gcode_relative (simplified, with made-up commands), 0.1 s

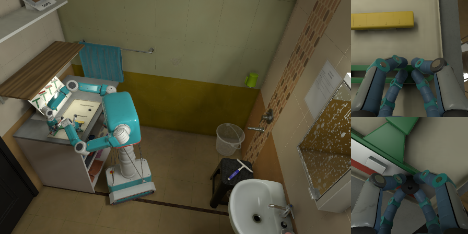R 574 -217 33, 0 0 -100, 63 77 0, 20, tips 0 -16 123, 17 0 123, 0 18 123, -17 0 122. L 377 -176 37, -27 -51 -82, -90 -16 40, 12, tips 0 13 123, 13 0 123, 0 -13 123, -13 0 123. Base. Camera 134 1413 1541, -30 -67 -68, -94 34 7

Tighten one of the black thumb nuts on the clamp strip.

T1 G91 G1 X0.0 Y0.0 Z0.0 A0.0 B0.0 C0.0 S23.1
T1 M100 (thumb) 0.0 -1.4 0.1
T1 M100 (index) 1.5 0.0 0.2
T1 M100 (middle) 0.0 1.4 0.2
T1 M100 (ring) -1.4 0.0 0.1
T2 G91 G1 X0.0 Y0.0 Z0.0 A0.0 B0.0 C0.0 S15.9
